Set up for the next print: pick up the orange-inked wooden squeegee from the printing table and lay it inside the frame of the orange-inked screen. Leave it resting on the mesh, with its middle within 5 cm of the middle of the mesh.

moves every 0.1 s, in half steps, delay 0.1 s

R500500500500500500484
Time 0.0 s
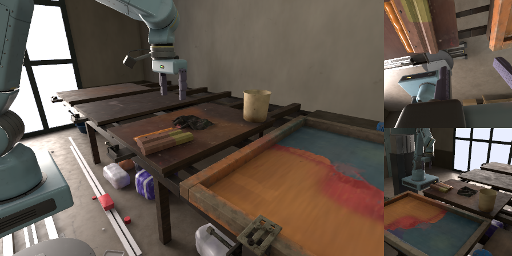C521 R480532397500600500567500426072e402456389

R487510501
R468526506500502500500
R449544512500504500500
R434558515500506500500
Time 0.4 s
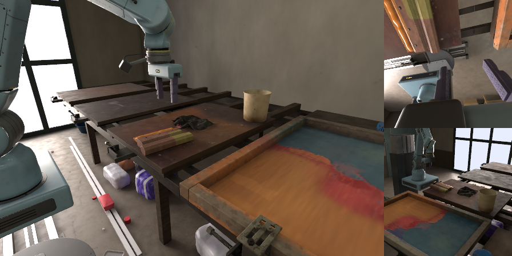C521 R475536398500600500566500425056e400456388

R428568514
R426574513500504500500
R432578514500506500500
R440576514500506500500
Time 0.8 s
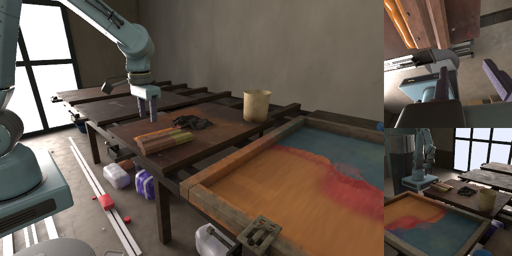C521 R460551401500600500563500422056e394454388

R455568509500504500500
R471556504500504500500
R485534501
R496512501
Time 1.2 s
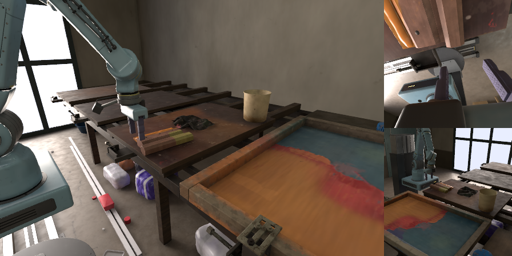C521 R451565403500600500560500420056e396454391

R500502500
hold
hold
R505508505
R514524513500502500500
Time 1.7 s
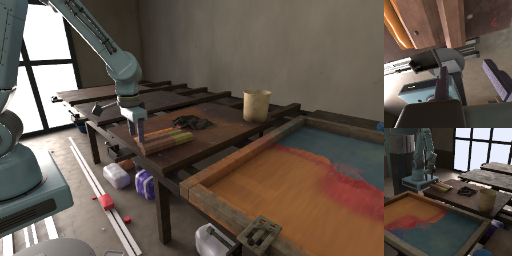C521 R451566403500600500560500420056e397455391

R517538516500502502500
R516550513
R511548508500502500500
R505540503
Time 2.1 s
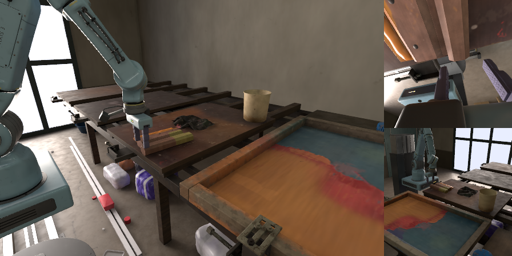C521 R454573406499600500560500420056e405458395

R502528500
R504522499
R504516499
R504510501
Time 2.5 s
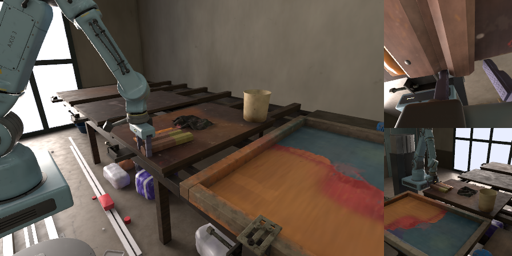C521 R456580406500600500559500419056e411462398

R504506501
hold
hold
R500500500500500500460
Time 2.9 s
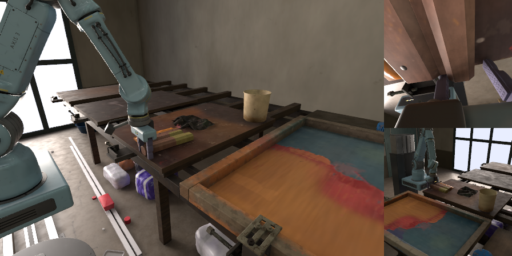C521 R456582406500600500559500419056e413463398

R500500500500500500460
R500500500500500500460
R500500500500500500460
R500500500500500500490
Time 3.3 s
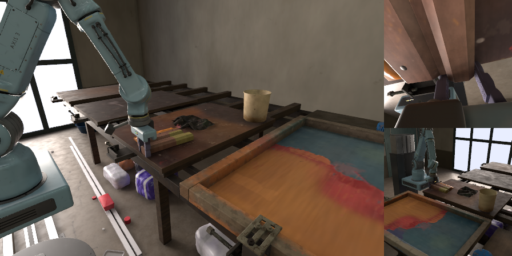C521 R456582406500600500559500419038e413463398

R500500500500500500490
R500500500500500500490
hold
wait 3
R502486500
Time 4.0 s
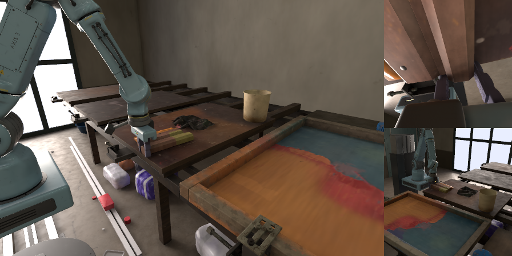C521 R456582406500600500559500419037e413463398

R504468499500498500500
R515450499
R527438497
R550434494500498498500
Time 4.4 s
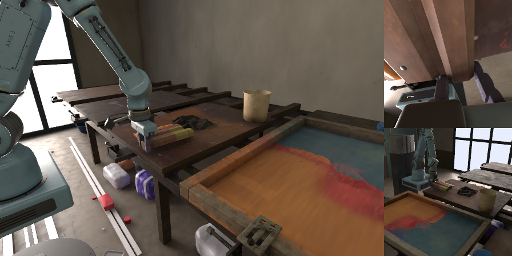C521 R458576406499600499560500420037e409460397

R571438490
R588454488502498500500
R595468487
R599478486
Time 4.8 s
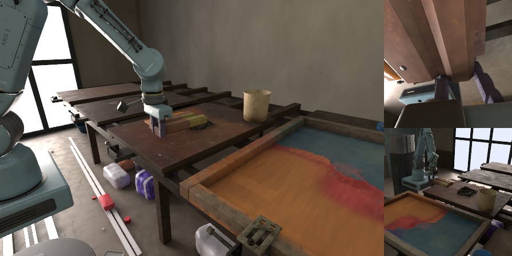C521 R472563404499600499561500421037e410460394

R595486487500498498500
R580492488
R557496491
R531498496
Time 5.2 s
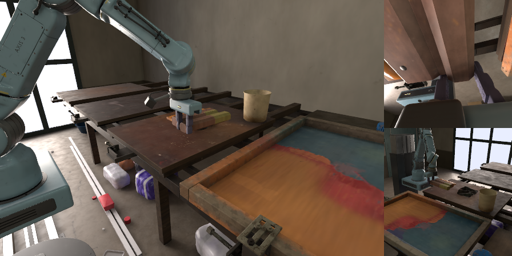C521 R491560400499600499562500421037e422467394

hold
hold
R500498500502500498500
hold
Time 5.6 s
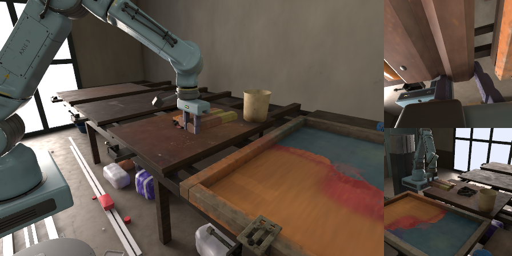C521 R495560400499600499562500421037e425469394

B500499500
B500493500
B500482500
R500500500502500498500 B499468500
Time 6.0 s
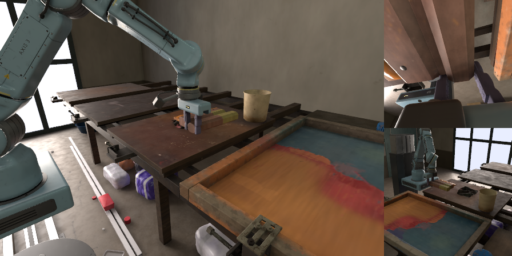C521 R497560398500600499562500421037e425469393

B499456500
B499447500
B499443500
B499441500
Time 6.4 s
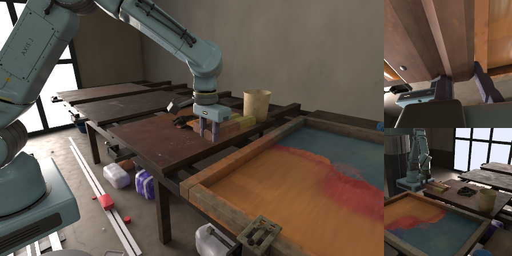C521 R509560383500600500562500421037e437469380

B499440500
R500498498 B499444500
B499453500
B500463500
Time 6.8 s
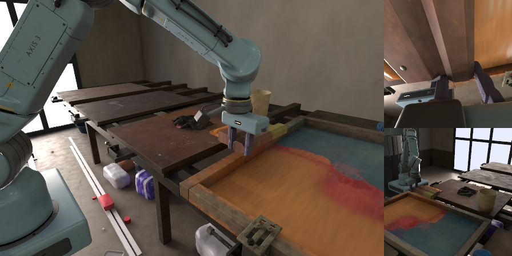C521 R526560365500600500562500421037e454469360

B500473500
B499486500
hold
hold
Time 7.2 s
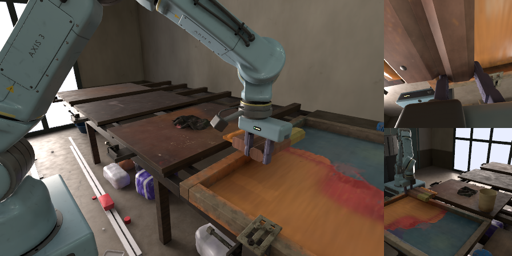C521 R533560357500600500562500421037e462469351

hold
hold
hold
R525500497
R553500493
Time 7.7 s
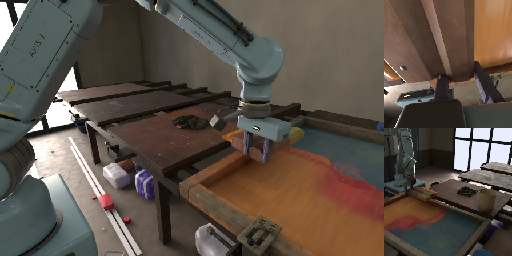C521 R532560358500600500562500421037e461469352

R580506488
R595508485
R607516485
R607520485
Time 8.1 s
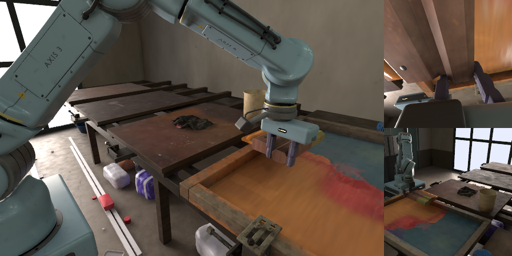C521 R548561355499600500562500421037e473478351

R595526485
R584528487
R576534489
R568544490
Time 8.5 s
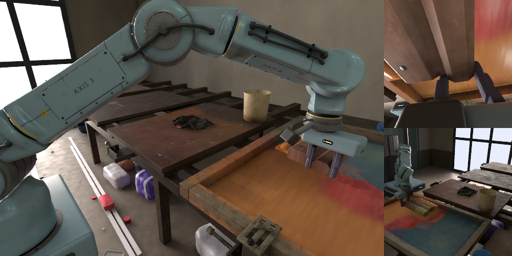C521 R569567352499600500562500422037e489498349

R551550492
R529550496
R513540499
R506528499
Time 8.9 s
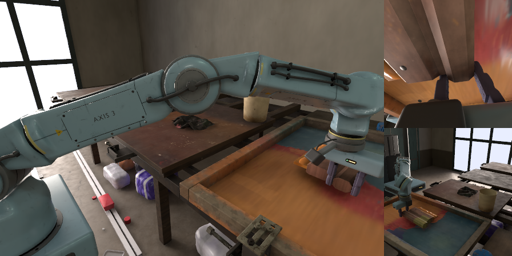C521 R580577350499600500562500422037e499518347

R502516500
hold
hold
hold
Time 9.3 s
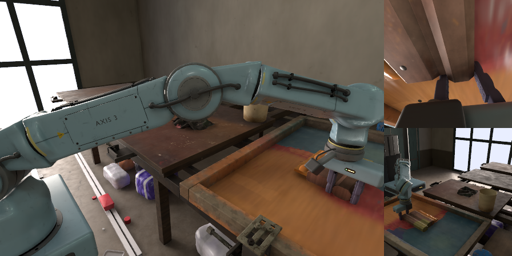C521 R580581350500600500562500422037e499520347

R502504500500500500519
hold
R500502500
hold
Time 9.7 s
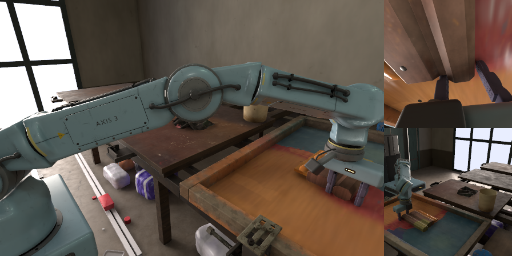C521 R580581350500600499562500422051e499520347

R496494499
R490482500
R484460499
R477440493
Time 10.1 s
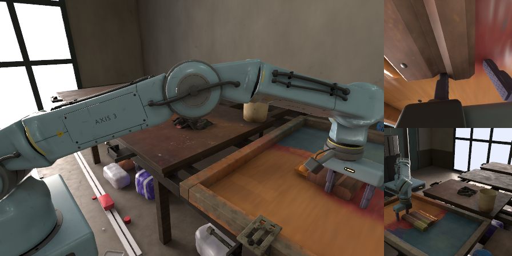C521 R579580350500600500562500422056e498518347

R470426488
R467424483
R465434481
R469450481
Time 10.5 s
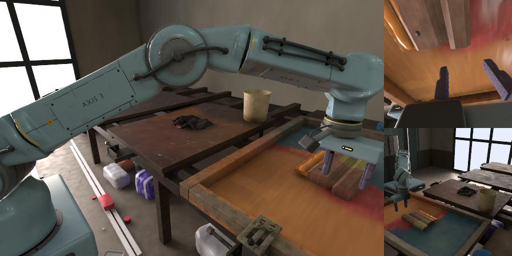C521 R573565347500600500562500421056e492503346

R478468487
hold
hold
R500502500
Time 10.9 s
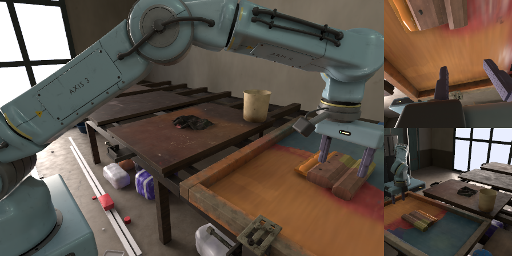C521 R568558345500600500562500421056e487495345

hold
hold
hold
hold
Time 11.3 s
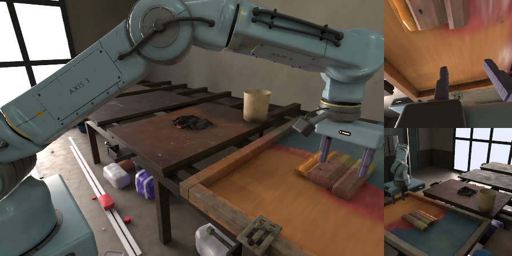C521 R568558345500600500562500422056e488495345

hold
hold
hold
hold
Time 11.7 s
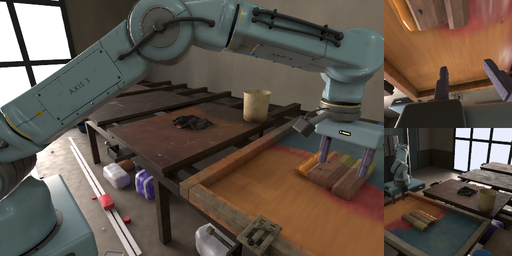C521 R568558345500600500562500422056e488495345

done
